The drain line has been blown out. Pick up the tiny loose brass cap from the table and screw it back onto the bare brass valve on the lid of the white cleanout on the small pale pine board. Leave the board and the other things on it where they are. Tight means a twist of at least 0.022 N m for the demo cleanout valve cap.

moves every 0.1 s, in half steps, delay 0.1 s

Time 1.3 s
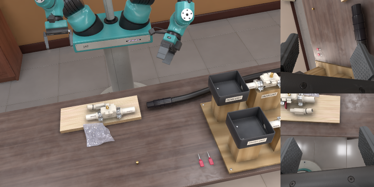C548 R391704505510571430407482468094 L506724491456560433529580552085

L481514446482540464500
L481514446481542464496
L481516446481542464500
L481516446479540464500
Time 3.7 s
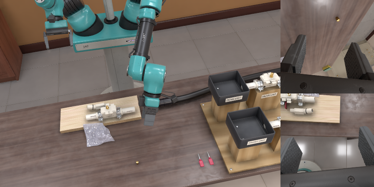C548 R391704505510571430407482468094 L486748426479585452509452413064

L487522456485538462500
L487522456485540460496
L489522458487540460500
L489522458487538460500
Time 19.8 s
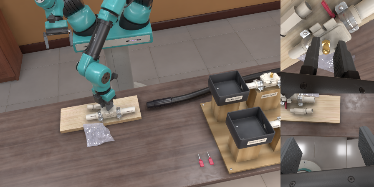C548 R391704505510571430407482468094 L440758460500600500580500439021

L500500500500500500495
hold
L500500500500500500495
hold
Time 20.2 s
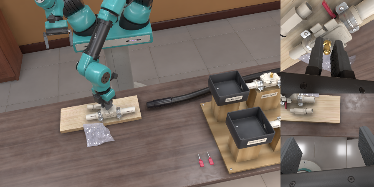C548 R391704505510571430407482468094 L440758460500600500580500439012

L500500500500500500497
hold
L500500500500508500497
L500500500500544500500
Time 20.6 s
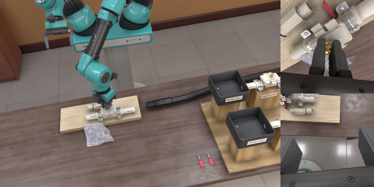C548 R391704505510571430407482468094 L440758461500600500579500439010

L500500500500582500500
L500500500500600500500
L500500500500602500500
L500500500500602500500
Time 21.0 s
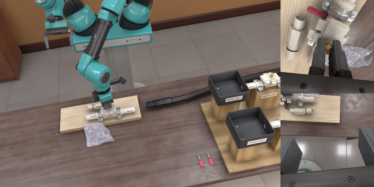C548 R391704505510571430407482468094 L440759460500600500531500405010

L500500500500602500500
L500500500500604498500
L500500500500604498500
L500500500500604500500
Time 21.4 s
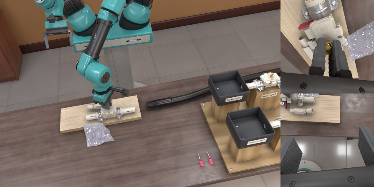C548 R391704505510571430407482468094 L440759460500600500456500410010

L500500500500604500500
L500500500500604500500
L500500502500604500500
L500500502500602500500
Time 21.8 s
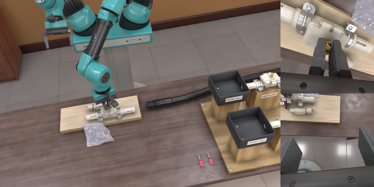C548 R391704505510571430407482468094 L439759460500600500405500467010

L500500500500604498500
L500500500502588498509
L500500500502548500500
hold
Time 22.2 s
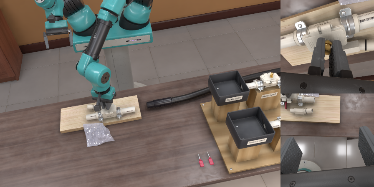C548 R391704505510571430407482468094 L439759461500600500406500534016

hold
L500500500498484500500
L500500500498444500500
L500500500500410500500
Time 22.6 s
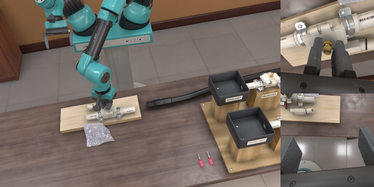C548 R391704505510571430407482468094 L440759461500600500403500526019

L500500500500398500500
L500500500500396500500
L500500500500396500500
L500500500500396500500
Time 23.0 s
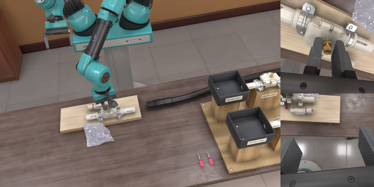C548 R391704505510571430407482468094 L440759461500600500412500453019

L500500500500394500500
L500500500500396500500
L500500500500398500500
L500500500498396500500
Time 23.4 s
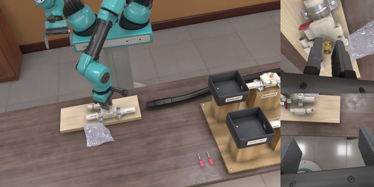C548 R391704505510571430407482468094 L440759461500600500471500404019

L500500500498396500500
L500500500500396500500
L500500500500396502500
L500500500500396502500
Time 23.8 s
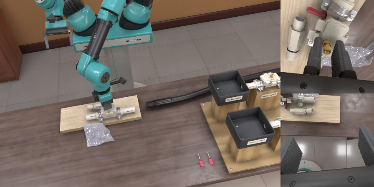C548 R391704505510571430407482468094 L440759461500600500546500411019

L500500500500396500500
L500500500500398500500
L500500500500396500500
L500500500500396500500
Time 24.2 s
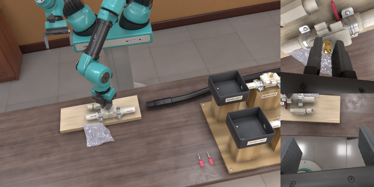C548 R391704505510571430407482468094 L440759461500600500595500470019

L500500500500396500500
L500500500500396500500
L500500500498396500500
L500500500498396500500
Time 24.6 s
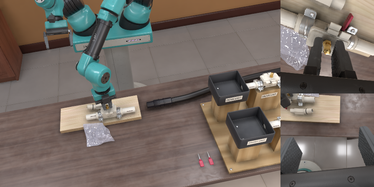C548 R391704505510571430407482468094 L440759461500600500589500546019

L500500500500396500500
L500500500500396502500
L500500500500394502500
L500500500500396500500
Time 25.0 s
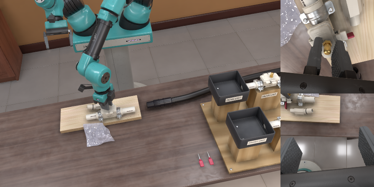C548 R391704505510571430407482468094 L440759461500600500531500595019

L500500500500396500500
L500500500498398500500
L500500500500400500500
L500500500500434500500
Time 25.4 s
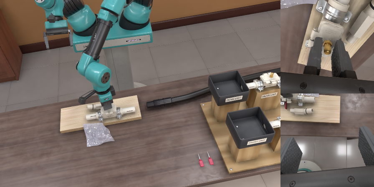C548 R391704505510571430407482468094 L440759461500600500455500589019

L500500500500476500500
hold
L500500500500500500495
hold
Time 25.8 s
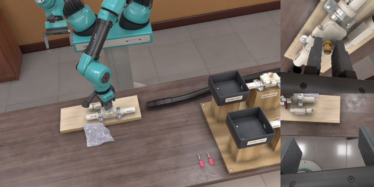C548 R391704505510571430407482468094 L440759461500600500438500579019

L500500500500500500495
hold
L500500500500500500497
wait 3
L500500500500544500500
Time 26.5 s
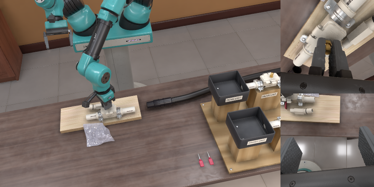C548 R391704505510571430407482468094 L440759461500600500438500579010

L500500500500588500500
L500500500500604500500
L500500500500604500500
L500500500500604500500
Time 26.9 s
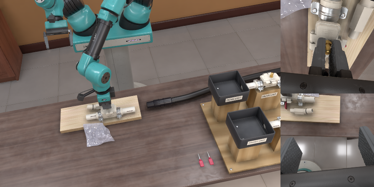C548 R391704505510571430407482468094 L440759461500600500494500600010

L500500500500604500500
L500500500500604498500
L500500500500606498500
L500500500500604500500
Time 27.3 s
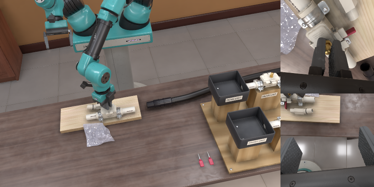C548 R391704505510571430407482468094 L440759461500600500566500575010

L500500500500604500500
L500500500500604500500
L500500500502604500500
L500500500502604498500
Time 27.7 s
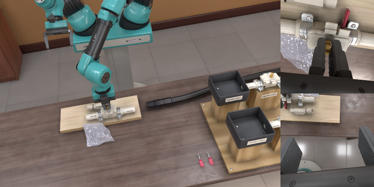C548 R391704505510571430407482468094 L440759460500600500600500507010

L500500500500606498500
L500500500500604500500
L500500500500606500500
L500500500500604500500
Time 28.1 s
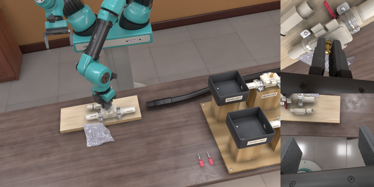C548 R391704505510571430407482468094 L439759461500600500575500434010

L500500500500604500500
L500500500500604500500
L500500500500602498500
L500500500500604498500
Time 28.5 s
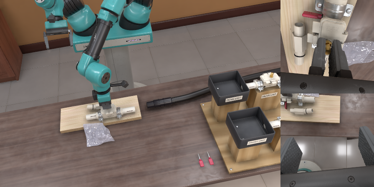C548 R391704505510571430407482468094 L439759461500600500507500400010

L500500500500604500500
L500500500500604500500
L500500500500604500500
L500500500500604500500
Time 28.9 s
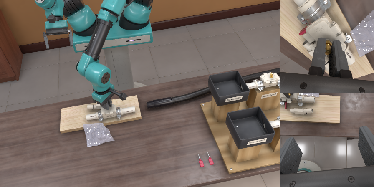C548 R391704505510571430407482468094 L439759461500600500435500424010

L500500500500604500500
L500500500500604500500
L500500500500604500500
L500500500500604498509
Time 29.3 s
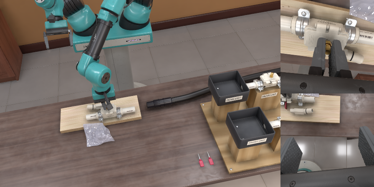C548 R391704505510571430407482468094 L439759461500600500400500492010

L500500500500578498500
L500500500500536500500
hold
hold
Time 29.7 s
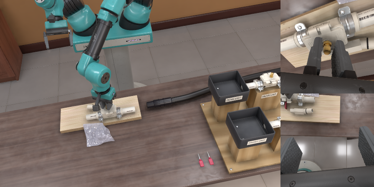C548 R391704505510571430407482468094 L439759461500600500407500536019

L500500500500472500500
L500500500500430500500
L500500500500404500500
L500500500500398500500
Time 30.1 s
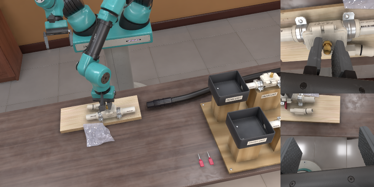C548 R391704505510571430407482468094 L440759461500600500400500503019

L500500500500396500500
L500500500498398500500
L500500500498396500500
L500500500500394500500
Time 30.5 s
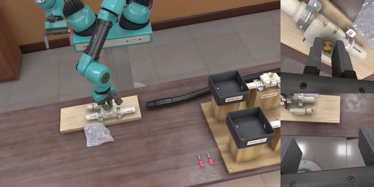C548 R391704505510571430407482468094 L440759461500600500426500433019

L500500500500394502500
L500500500500398500500
L500500500500398500500
L500502500500396500500
